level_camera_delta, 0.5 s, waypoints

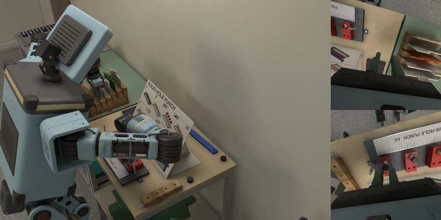R -210 1191 1229, 0 100 0, -52 0 85, 15. L -397 1098 1606, 1 100 1, -52 0 85, 31. Base. Camera 1280, -2 60 80, 100 4 0

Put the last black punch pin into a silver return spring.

R500510500500500500485 L500500500 B500500500
